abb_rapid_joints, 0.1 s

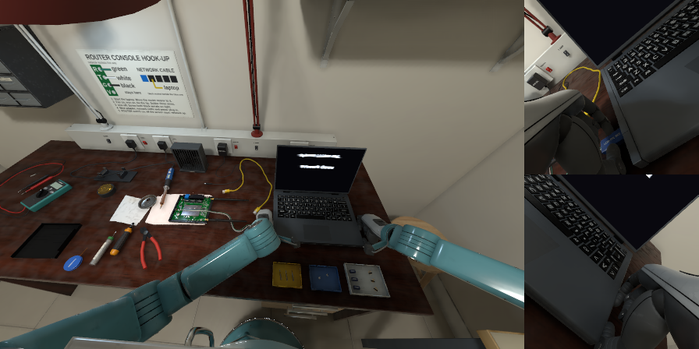R joints 31 66 -60 113 18 -50 67, 438 -323 752, 0 -1 -100, 100 -2 0, 10, tips 15 27 107, 17 68 108, 6 35 76. L joints 26 5 -55 98 -15 -85 63, 440 6 747, 2 -4 -100, -99 -12 -1, 3, tips 14 -32 107, 18 -60 109, 5 -41 64. Torso joints 287. Base. Head 3 47. Camera 156 5 1342, 68 4 -73, 6 -100 0
T_ROB_R: MoveAbsJ [30.9,65.9,-59.7,113.3,17.5,-49.5,66.6], vmax, fine, tool0;
T_ROB_R: g_MoveTo 9.7;
T_ROB_R: Set_thumb [14.8,27.0,106.8];
T_ROB_R: Set_index [17.0,68.5,107.9];
T_ROB_R: Set_middle [6.0,34.8,76.0];
T_ROB_L: MoveAbsJ [25.6,5.4,-55.4,98.4,-15.1,-84.7,63.5], vmax, fine, tool0;
T_ROB_L: g_MoveTo 3.2;
T_ROB_L: Set_thumb [14.2,-32.3,106.6];
T_ROB_L: Set_index [18.2,-60.4,109.0];
T_ROB_L: Set_middle [5.5,-40.7,63.8];
Set_torso [287.0];
Set_base [0.0,0.0,0.0];
Set_head [3.4,46.7];

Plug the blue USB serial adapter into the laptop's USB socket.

T_ROB_R: MoveAbsJ [31.0,65.4,-59.9,113.7,17.4,-49.8,66.5], vmax, fine, tool0;
T_ROB_R: g_MoveTo 9.9;
T_ROB_R: Set_thumb [16.8,26.9,106.1];
T_ROB_R: Set_index [17.0,67.6,107.6];
T_ROB_R: Set_middle [6.0,35.0,75.3];
T_ROB_L: MoveAbsJ [25.9,4.7,-55.8,97.9,-15.2,-84.7,63.4], vmax, fine, tool0;
T_ROB_L: g_MoveTo 0.0;
T_ROB_L: Set_thumb [19.6,-49.7,96.6];
T_ROB_L: Set_index [21.7,-42.8,97.4];
T_ROB_L: Set_middle [5.5,-40.6,63.7];
Set_base [0.0,0.1,0.0];
Set_head [3.3,46.7];
